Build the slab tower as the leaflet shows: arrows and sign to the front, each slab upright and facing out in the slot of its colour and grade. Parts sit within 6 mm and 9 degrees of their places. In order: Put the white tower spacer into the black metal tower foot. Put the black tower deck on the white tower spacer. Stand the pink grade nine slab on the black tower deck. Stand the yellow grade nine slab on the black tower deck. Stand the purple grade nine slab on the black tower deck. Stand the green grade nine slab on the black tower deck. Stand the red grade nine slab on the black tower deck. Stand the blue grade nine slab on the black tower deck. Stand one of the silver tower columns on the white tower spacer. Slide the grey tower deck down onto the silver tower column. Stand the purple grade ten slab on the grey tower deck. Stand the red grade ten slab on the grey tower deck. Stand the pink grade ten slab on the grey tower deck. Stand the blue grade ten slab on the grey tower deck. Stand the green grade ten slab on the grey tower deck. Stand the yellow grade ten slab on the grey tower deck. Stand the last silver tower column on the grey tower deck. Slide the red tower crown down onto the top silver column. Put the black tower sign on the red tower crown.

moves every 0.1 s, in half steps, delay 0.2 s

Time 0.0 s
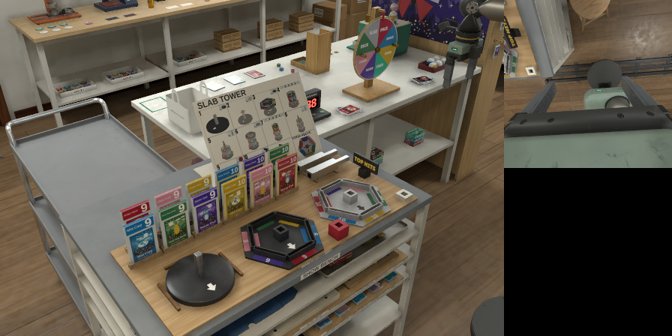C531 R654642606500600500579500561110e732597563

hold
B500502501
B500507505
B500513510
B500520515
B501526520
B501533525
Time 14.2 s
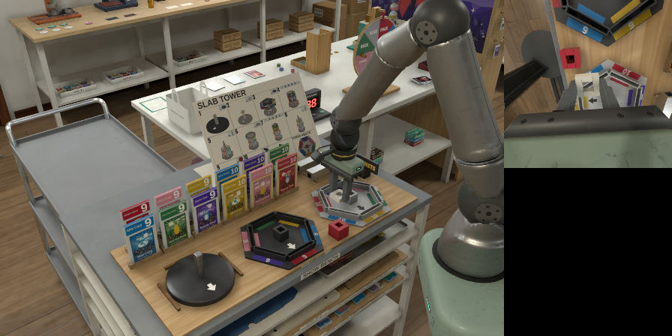C531 R551689521500600500439500580036e582559475

R412490449
R411492447
R411494447
R411494447
R411494447
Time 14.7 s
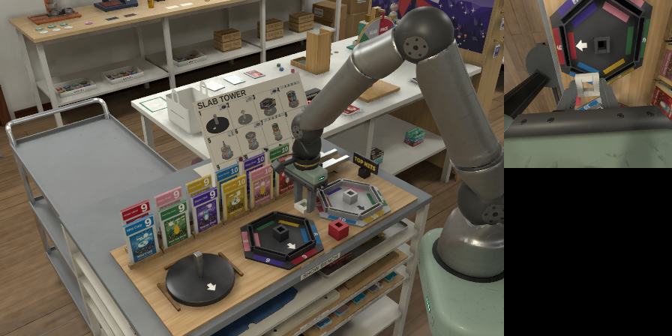C531 R526687507501600499439501579036e573562467

R411494447
R411496447e460526468
R412496449e458530469
R412496449
R414496448
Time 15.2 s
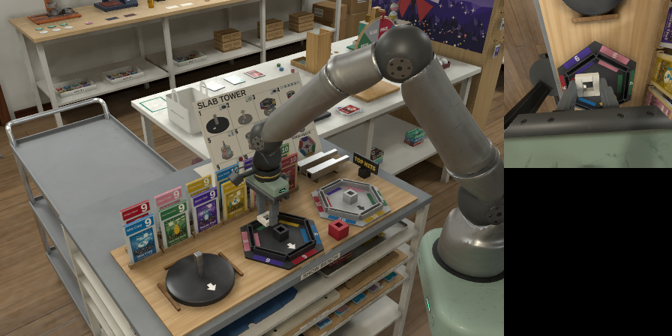C531 R502685492501600499439501579036e562569459

R413498446
R411498447
R414500450
R423500455
R441502464
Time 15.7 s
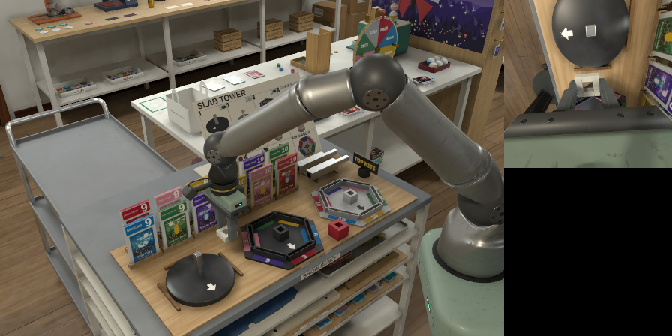C531 R477684478501600499439501579036e550579453

R457504473
R477508486
R491512495
hold
hold
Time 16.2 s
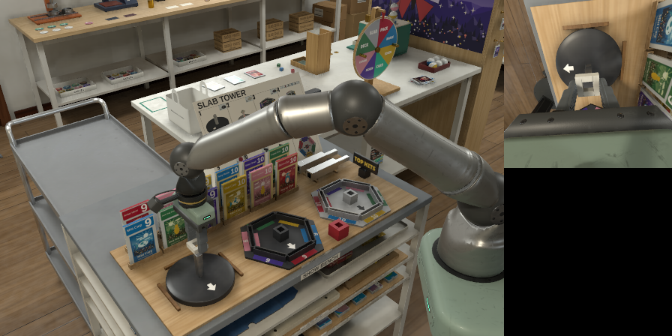C531 R462685469501600499439501579036e542589450

hold
hold
hold
R502510502
R502518502502500502500
R500520502
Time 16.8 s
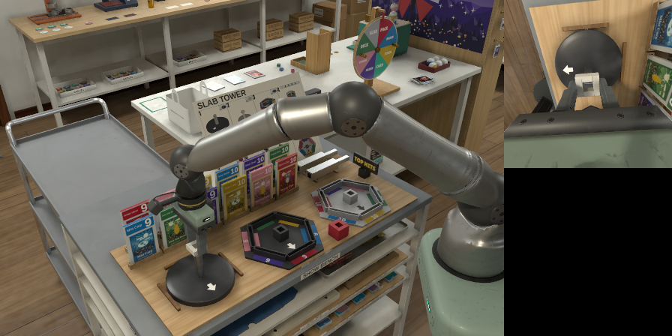C531 R462686469500600499439501579036e542589450

R500520500e495510493
R500530500e491514494
R500542500e486520498
R500550500e484522501
R500548500e486522500
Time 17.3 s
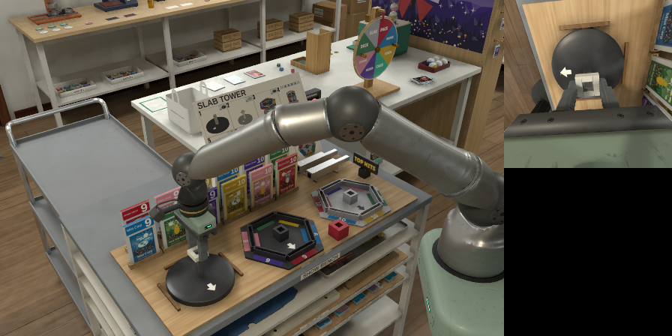C531 R463692469499600500439499579036e541592449

R500546500e486522500
R500544500e486522500
R500530500
R500516500
hold
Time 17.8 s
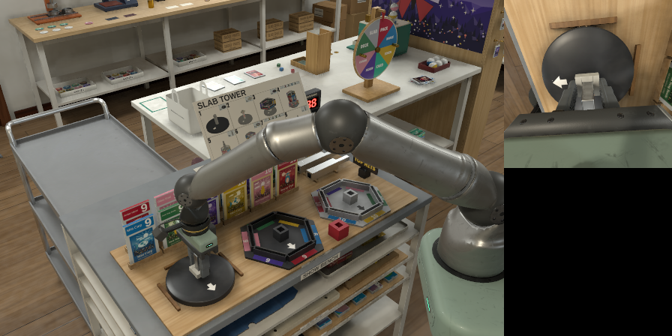C531 R463706469500600500439500579036e536598449

hold
R500502500500500500518
hold
hold
hold
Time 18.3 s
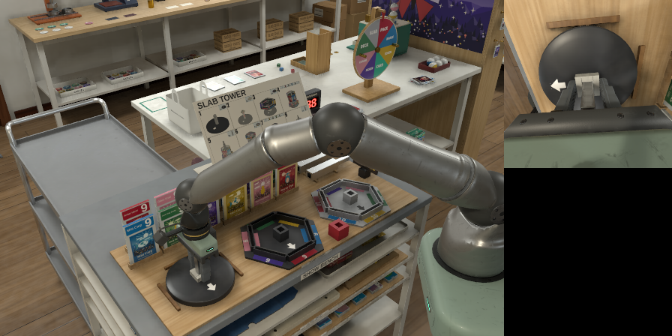C531 R463708469500600500439500579053e536599449

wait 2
R493492495
R486484488
R476476482
R474470480
R481468487
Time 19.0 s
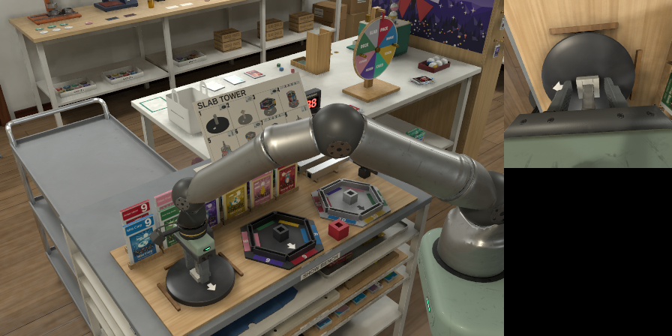C531 R460705468500600500439500579054e536599449

R493466497500500500504
R510452510
R522436521
R538432532
R550438542
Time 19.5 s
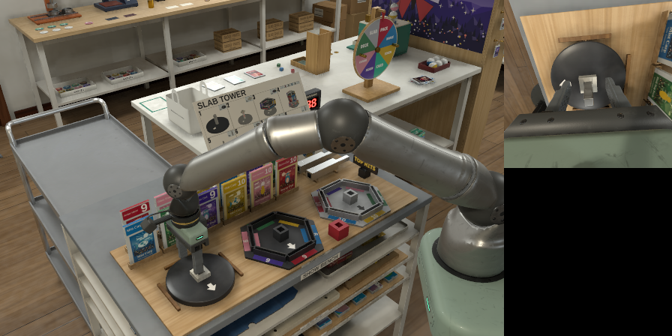C531 R459694467500600500439500579058e537597448

R564458550
R573478556e543450515
R578498559
R579510557
R577520555
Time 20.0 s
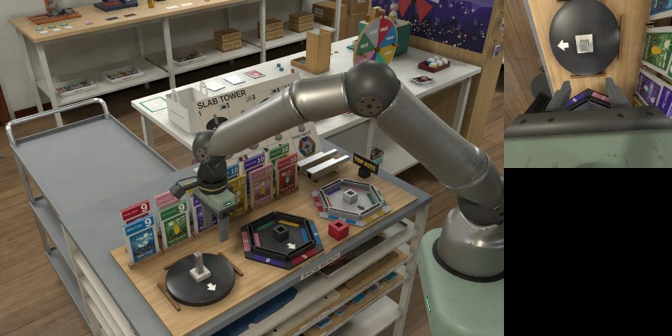C531 R475683480499600500439499579058e549581452

R574526550
R572532552
R575534556
R575538556
R570538553
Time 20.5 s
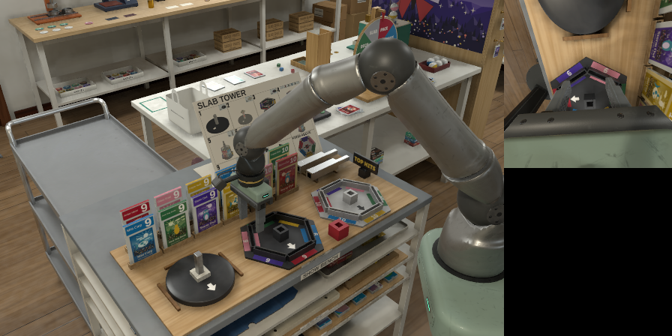C531 R496689495499600500439500579058e557573460

R561534544
R547528534
R528522521
R512516510
R503508504
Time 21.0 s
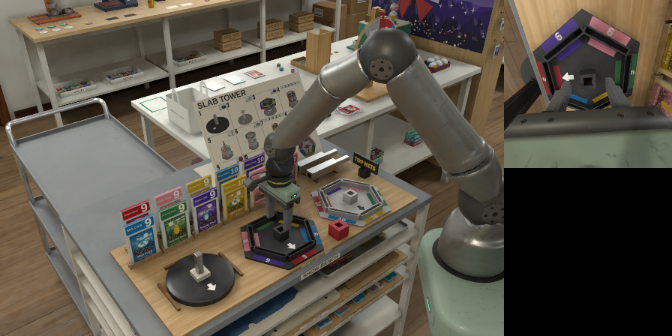C531 R513698507500600500439500579058e559572469

hold
hold
hold
R500508498500502500500e490506492
R502520498e485512495
R502534498e480518503
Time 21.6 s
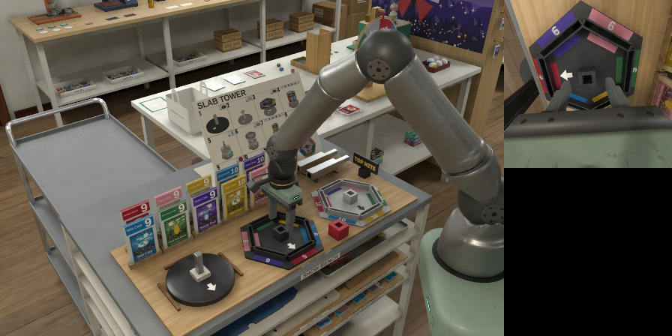C531 R513700508500600500439500579058e559572470

R502542500e477522510
R500536500e480520512
R500526500e485514509
R500512500e493508505
R500504498e498502502
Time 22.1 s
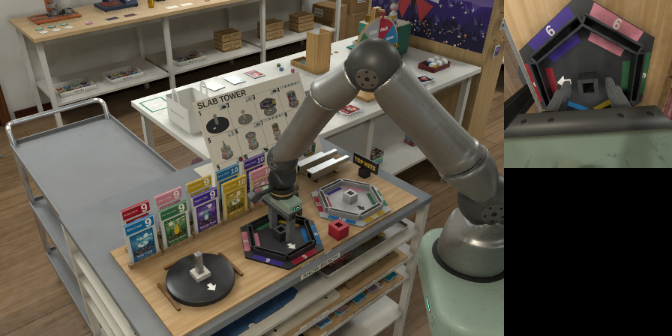C531 R514709507500600500439500580058e554577471

hold
R500500500500500500460
R500500502500500500460
R500500500500500500464
R500500500
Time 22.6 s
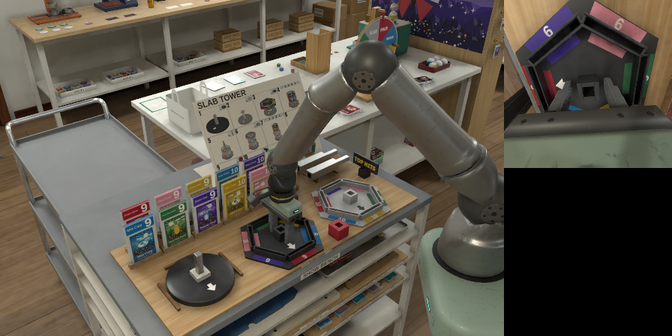C531 R514710507500600500439500580037e553578472

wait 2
R500488500
R500474500
R495454495
R488434488
R471422477
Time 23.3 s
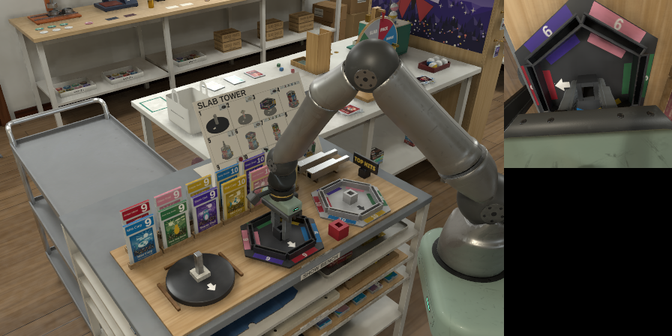C531 R514708507500600500439500579031e554576471

R457420465
R448426458
R441432454
R434444451
R430456447
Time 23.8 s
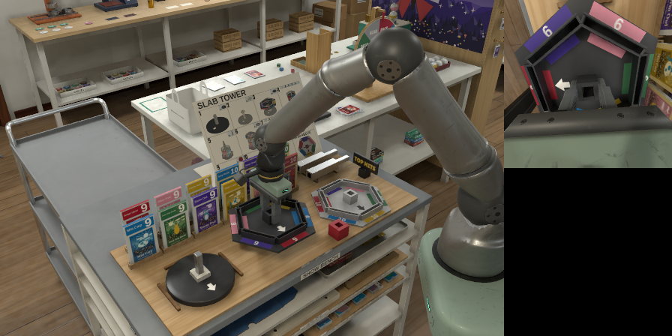C531 R505688500500600500439500580031e561569463

R423474445
R419490441
R417500442e454542470
R419506443
R421510445
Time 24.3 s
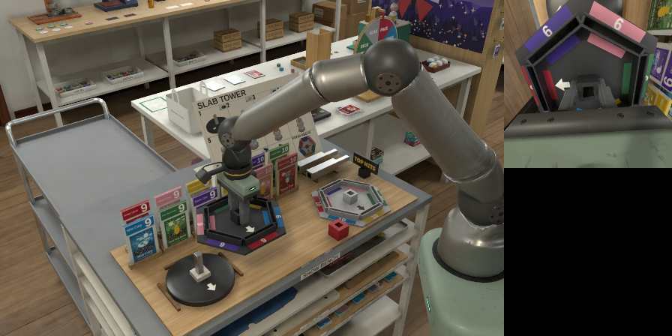C531 R485679485500600500439500580031e556573455

R429512452
R444512461
R463512472
R481512487
R493510497
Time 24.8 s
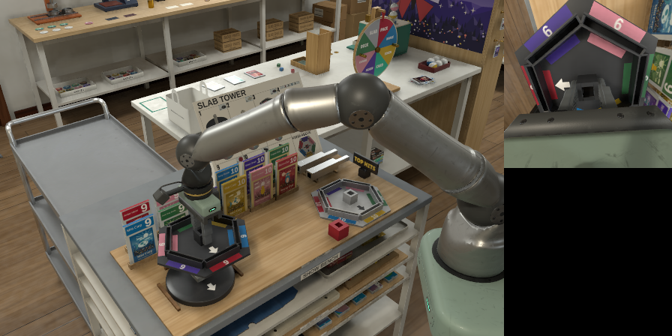C531 R465682471500600500439500580031e544586450

R500506502
hold
R500498500
hold
hold
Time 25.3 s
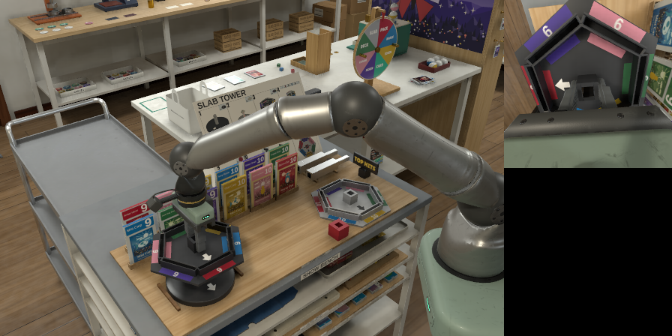C531 R462685469500600500439500580031e542589449

R502504500
R502512500
R502516500
R502516500
R500522500
R500532500
